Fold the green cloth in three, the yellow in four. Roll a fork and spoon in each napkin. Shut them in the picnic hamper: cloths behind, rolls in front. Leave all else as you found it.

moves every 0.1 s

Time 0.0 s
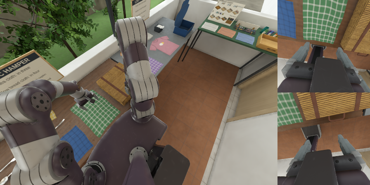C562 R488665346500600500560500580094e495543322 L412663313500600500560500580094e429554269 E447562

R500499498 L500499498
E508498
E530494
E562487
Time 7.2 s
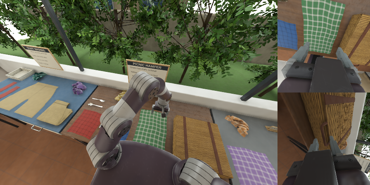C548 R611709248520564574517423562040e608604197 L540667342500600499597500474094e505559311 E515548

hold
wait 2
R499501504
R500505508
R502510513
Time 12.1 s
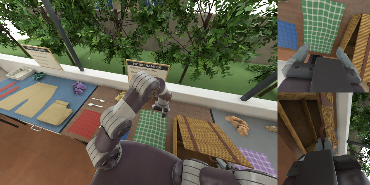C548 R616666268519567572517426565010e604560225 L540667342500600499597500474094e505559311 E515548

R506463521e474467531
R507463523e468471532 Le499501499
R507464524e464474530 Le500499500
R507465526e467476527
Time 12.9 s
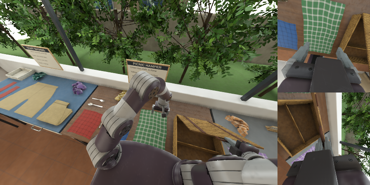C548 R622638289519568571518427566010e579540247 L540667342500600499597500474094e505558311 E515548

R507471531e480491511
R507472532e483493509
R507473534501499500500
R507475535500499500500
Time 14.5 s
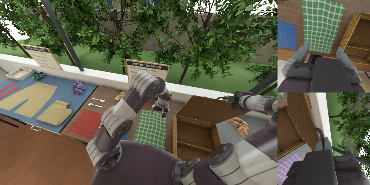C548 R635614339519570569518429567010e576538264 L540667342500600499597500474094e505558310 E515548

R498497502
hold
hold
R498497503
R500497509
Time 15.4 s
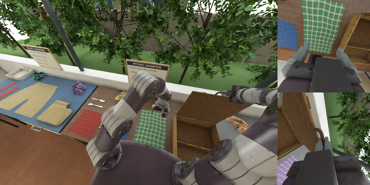C548 R638612351519570569518429568010e580541271 L540667342500600499597500474094e505558311 E515548

R508500538500500500500
R506501532
R503501522
R501501514
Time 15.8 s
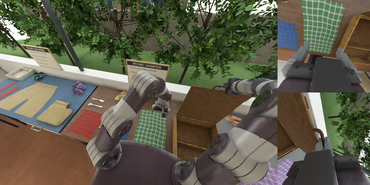C548 R642612364519570568519429568010e585546279 L540667342500600499597500474094e505558310 E515548

R499501506500499500500
R498500502
hold
hold
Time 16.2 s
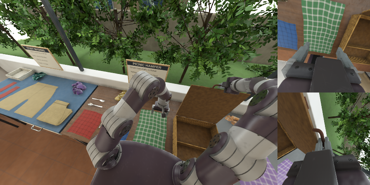C548 R642613366519570568518429568010e586548280 L540667342500600499597500474094e505558310 E515548

R498500502
R499501504
R500501508
R500502511
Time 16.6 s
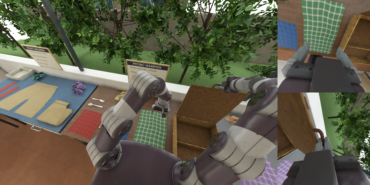C548 R643613368519571568518429568010e587549282 L540667342500600499597500474094e505558310 E515548

R500502510
R499501507
hold
R498500500
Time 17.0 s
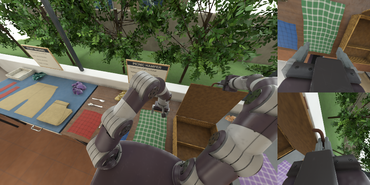C548 R644613371519570568518429568010e587550284 L540667342500600499597500474094e505558310 E515548

hold
hold
R498500500499500500509
hold
R498500499500500500510
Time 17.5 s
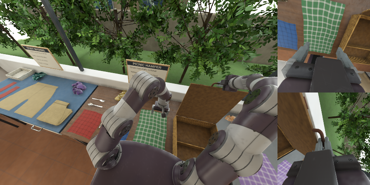C548 R644613371519571568519429568010e588551284 L540667342500600499597500474094e505558310 E515548

R497500499500500500508
hold
hold
hold
hold
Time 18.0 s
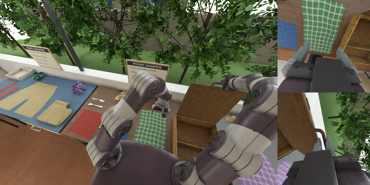C548 R644614371519571568519430568018e588551284 L540667342500600499597500474094e505558310 E515548

hold
R499499498
hold
R498498498
R498498498
hold
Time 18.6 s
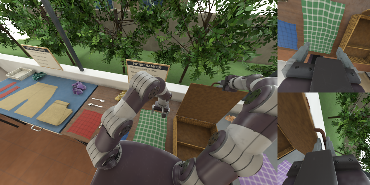C548 R644613370519571568519430568018e588550284 L540667342500600499597500474094e505558310 E515548

hold
R498499500499499500500
R498500501497499501504
R499502503494500501500
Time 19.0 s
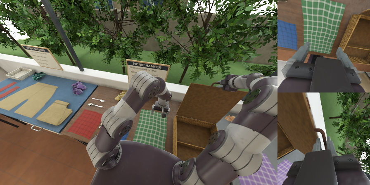C548 R644614371518573566519432571022e588551284 L540667342500600499597500474094e505558310 E515548

R500503505492500502500
R500504506491500503500
R500504505491500503505
R499504503493500502500
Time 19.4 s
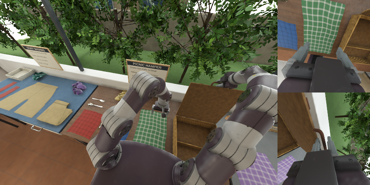C548 R645614374515581556521441578026e591556289 L540667342500600499597500474094e505558310 E515548

R499504501495500501500
R498504500
hold
hold
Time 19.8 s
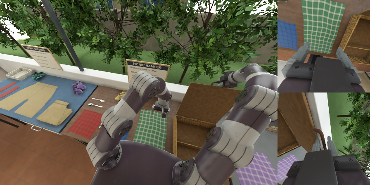C548 R645614374515583554521444580026e591557291 L540667342500600499597500474094e505558310 E515548

R497495496 L498500500
R496487492 L496501501
R495476488 L494502503
R493470483501500501505 L491502504
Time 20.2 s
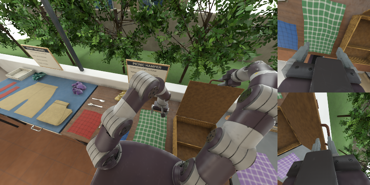C548 R644608370515583554522444580029e589555288 L538668343500600499597500474094e504558310 E515548

R489476478502502503500 L487504505
R483487475504504505500 L485506507501500500495
R470499475506506509500 L481508511
R458507476508508512500 L477509513
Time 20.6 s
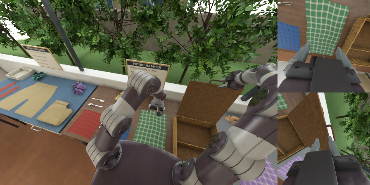C548 R635605361511580559532441574032e583546279 L532671347500600500597500474089e502559314 E515548

R450512480509510513500 L475510514
R449515484509510513500 L476510513500500500497
R456516487506511513500 L479509512
R466516491503513513500 L483508510501500500500
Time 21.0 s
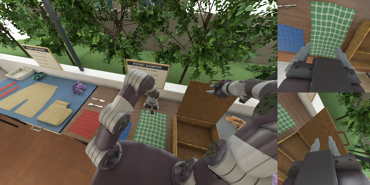C548 R616611355507574567554441560032e573538270 L524676352500600499597500474086e499561319 E515548

R472516493502514514500 L486508509
R475516494501514513500 L487508509501500500497
R476515494500514513500 L488507509
R477516495500514513500 L488507508
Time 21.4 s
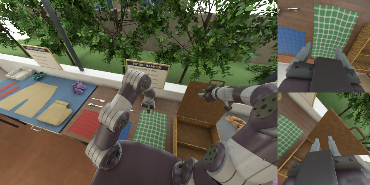C548 R606618353507574566576452545032e568537268 L518679356500600500597500474083e497563323 E515548

R478516495500513513500 L489507507
R480517496500514512500 L489507508501500500496
R480519497500514512500 L490507508
R480520498501514512500 L491508508
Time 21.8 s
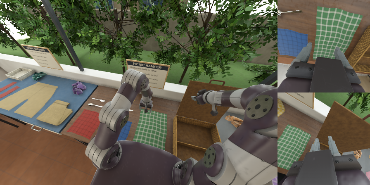C548 R598626352507575565590467527032e567537269 L514683360500600501597500474079e495566326 E515548

R479521498501514513500 L491509509
R479521499500514512500 L492510509501500500496
R478524500497514511500 L492511510
R477527500495514510500 L492512510501500500496
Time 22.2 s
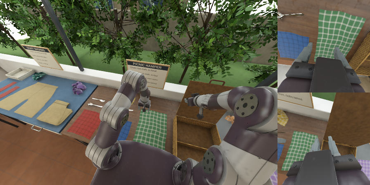C548 R589636352508578562598483508032e565540273 L511687364500600501597500474071e494570330 E515548

R475532501493514510500 L492514512
R474535501492514510500 L492515513501500499497
R475537501492514509500 L494517514
R476538501492514509500 L495518514501500500496
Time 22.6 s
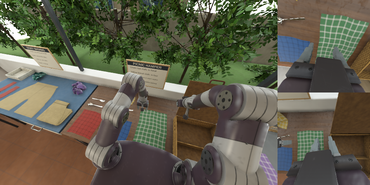C548 R579651353509585551599497488032e563546282 L509695370501600502597500474064e493576334 E515548

R478539501491512508500 L498518513
R481539502491509507500 L501517512501500500496
R486531504493505504500 L502514510
R491522505495502502500 L502510508
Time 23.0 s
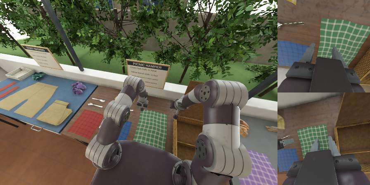C548 R573666355508591540597502476032e562553295 L509702375501600502597500474060e493584338 E515548

R494516505496501501500 L501508506
R494516506496500501500 L501508505501500499500
R494517507496500501500 L501508504501500499496
R495517507496500501500 L501508505501500500500
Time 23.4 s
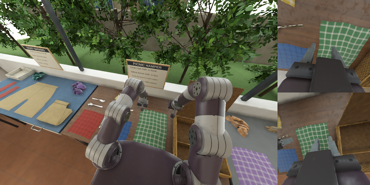C548 R570673358507594534597502475032e562558304 L509705377501600503597500474056e493589340 E515548

R497516508496500501500 L501507505
R497515509496500501500e501517515 L502507505501500500500
R497515510496500502500 L502508505
R494518508495500502500 L501509504501500500496
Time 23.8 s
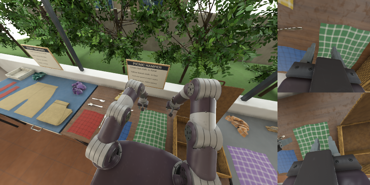C548 R569680362505596528597502475032e561564310 L510709380501600504597500474052e494593341 E515548

R495523514494500502500 L502509509
R498537517492501502500 L502518511500500500496
R501544518492501502500 L503520514501500499500
R503545517494500501500 L504520514501500499497
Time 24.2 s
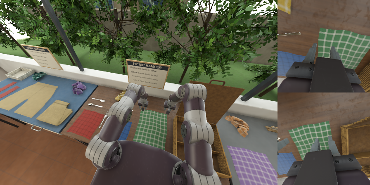C548 R569696369503599517597501474032e562580319 L511717385502600505597500474045e494602343 E515548

R504545515496500501500 L504519512
R504545513497500500500 L504518511501500500496
R505545512497500500500 L503517511502500500500
R505544512497500500500 L503516511
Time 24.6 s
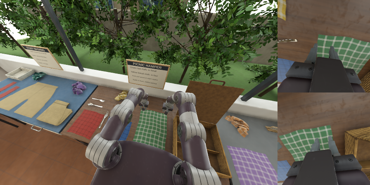C548 R571715375503599511597500474032e563601325 L513725390501600506597500474041e494613344 E515548

R504539511497500501500 L503514510
R504534509498500500506 L502512508501500500497
R503526506499500500500 L502509506
R502518503 L501506503
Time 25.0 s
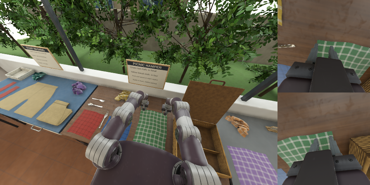C548 R572729379502600506597500474038e564622325 L514730394501600506597500474038e494623343 E515548

R501509502500500500500 L500502501501500499500
R501503500
hold
hold
hold
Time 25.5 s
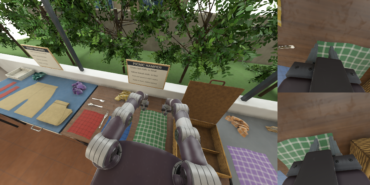C548 R573731380502600506597500474038e564627325 L514730394502600507597500474038e493624344 E515548

hold
L500499499
hold
R500499499
hold
hold
R500498499
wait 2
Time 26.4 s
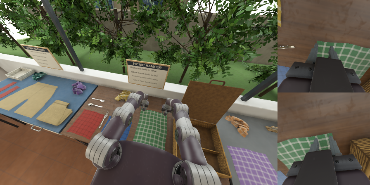C548 R573730380502600506597500474038e564627325 L514730394502600507597500474038e493624343 E515548

R500501499 L500501499
R501505500 L500505499
R502511501 L500512500
R502516501 L499517500
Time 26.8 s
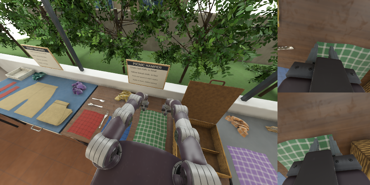C548 R573733380502600506597500474038e564631324 L514733394502600507597500474038e493628343 E515548

R501515501 L499516499
R501510500 L500511499
R500504499 L500505499
R500501498
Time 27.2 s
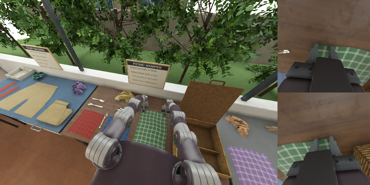C548 R574738381502600506597500474038e564642320 L514739394502600506597500474038e492636341 E515548

hold
hold
hold
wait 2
L499498498
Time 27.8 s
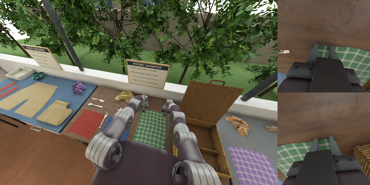C548 R574738382502600506597499474038e564643320 L514739395502600507597500474038e493636341 E515548

hold
hold
hold
R500501498 L500500499
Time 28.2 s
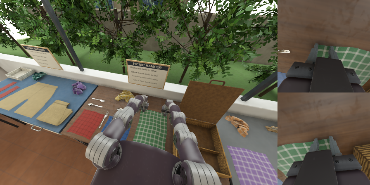C548 R574738382502600506597499474038e564643320 L514738395502600507597500474038e493635342 E515548

R500502498 L500501499
R499503497 L500502498
R499504497 L500502499
hold
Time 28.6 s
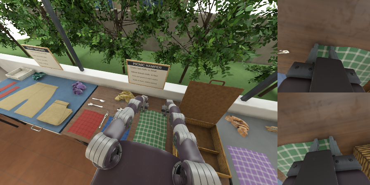C548 R574738382502600506596499474038e564646319 L514739395502600507597500474038e492637341 E515548

hold
hold
L500500499
Re501499500 L500501499
L500502499
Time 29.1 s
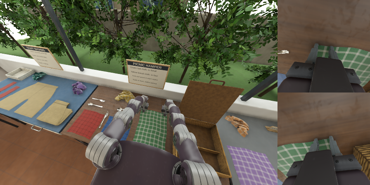C548 R574738382503600506596499474038e564646319 L514739395502600507597500474038e492638342 E515548

R499503497 L500503499
hold
hold
L499503499
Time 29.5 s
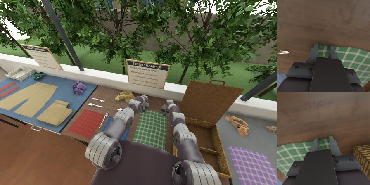C548 R574738382503600507597499474038e564645320 L514739395502600507597500474038e492638341 E515548

hold
hold
R498503497500500501494 L500503498500500500494
R498503498500500501490 L501503498500500500490
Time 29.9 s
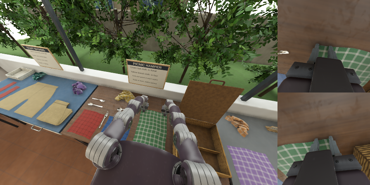C548 R574738382502600507597500474028e564645320 L515739395502600507597500474028e492639341 E515548

R497503498 L502503498
R496503498500500500494 L502503497500500500493
R496503498 L502503497
R497503498500500500495 L501503497500500500496
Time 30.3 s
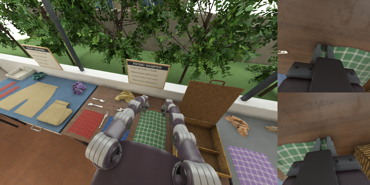C548 R573738383502600507597499474018e563646319 L516739395502600506597500474018e493639341 E515548

R497503497 L502502497
R497503497500500501494 L502502497500500500494
R496503497 L502502497
R497503497500500500494 L501502497500500500494
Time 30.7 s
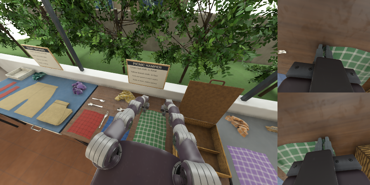C548 R572738383502600507597500474004e563646319 L517739395502600506597500474004e493639340 E515548

R500499499500500500494 L500499499500500500494
L497499500
hold
hold
hold
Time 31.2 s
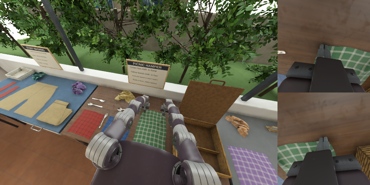C548 R572738383501600507596501474003e563647319 L517739394503600506597499474003e493639340 E515548

hold
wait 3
R501496496 L497496497
R500492494500500499500 L497492496
R499486492501500499500 L497487493501500500500
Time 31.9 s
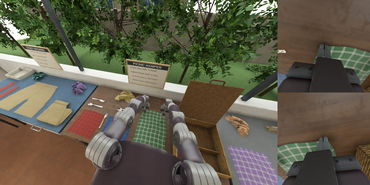C548 R571737382501600507596501474003e563640321 L517738394503600506597499474003e494636341 E515548

R498481490502500499500 L497483491502500500500
R497477487 L497478487502500500500
R496475484502500499500 L496475484502500499500
R496473482502500499500 L495474481502500499500
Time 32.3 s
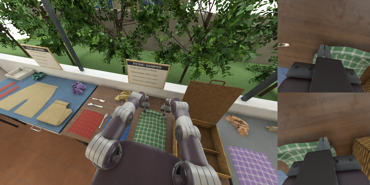C548 R569729378501599510597501474003e563620326 L516730389504599510597499474003e496619343 E515548

R495474479503500499500 L494474480503500499500
R494476477503500499500 L494476478503500499500
R494477476503500499500 L493478476503500499500
R494479475503500500500 L493480474503500498500
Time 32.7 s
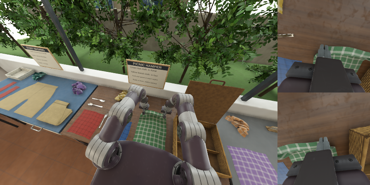C548 R567719370502599515597502474003e562602326 L514720381506599514597498474003e496602341 E515548

R494481473504500500500 L493482474503500498500
R493484472504500499500 L492485474503500498500
R493487472504500499500 L492487474503500498500
R493490473504500500500 L492490474503500498500
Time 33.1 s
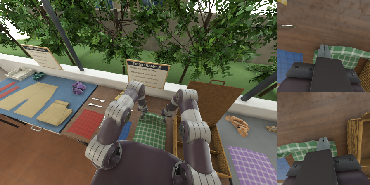C548 R564712359502598522597504475003e560591323 L511714371510598519596496474003e495592338 E515548

R494492473504500499500 L493492473504500499500
R494494473504500499500 L492494472504500499500
R493496471504500500500 L492496472504500498500
R494498474503500500500 L492499475503500497500
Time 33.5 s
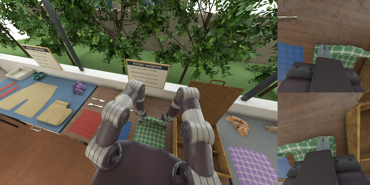C548 R561710348502596528597505475003e559586321 L508711360512596525596495473003e496587334 E515548

R495500481502500500500 L494501481502500498500
R497501486502500500500 L495502486501500499500
R496502488502500500500 L497502488501500499500
R496502488502500500500 L498502487501500498500
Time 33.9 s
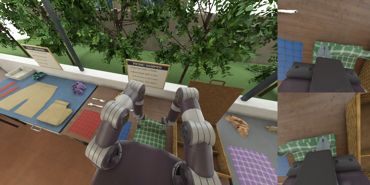C548 R559710342502595531597506475003e558587321 L507712353515595528596493473003e496587332 E515548

R498503484502500500500 L496502484502500498500
R497504477504500499500 L493504478503500498500
R495508472505500499500 L492508474504500498500
R493511471505500500500 L492512473504500497500
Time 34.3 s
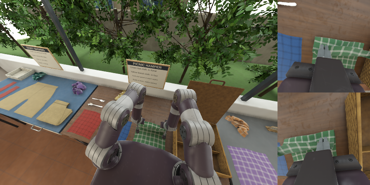C548 R557712334502593536597507476003e556591321 L504714345517593531596491472003e497591331 E515548

R494515472504500500500 L492515474503500497500
R495517474504500500500 L492517475503500497500
R495519475504500500500 L493519477503500497500
R495521477504500501500 L493521478503500497500
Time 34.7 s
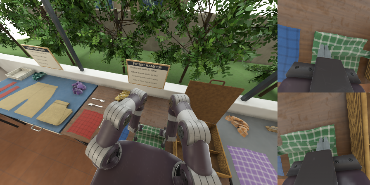C548 R554719323501591542597510476003e554603323 L502721335522591536595488471003e499602330 E515548

R496523479503500501500 L493522479502500497500
R497523481503500500500 L494523481502500498500
R497522484e496511446 L495522485501500498500e470513448
R498520487502500500500 L496520489501500499500
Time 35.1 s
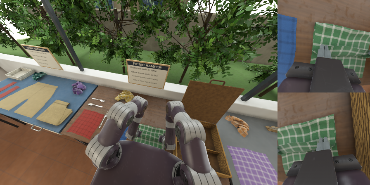C548 R553728317500589545597512477003e552615319 L500730328525589538595486471003e498613325 E515548

R498517486 L495516488501500499500
R498513487e500502450 L495511490
R500508495500500500500 L498508497
hold
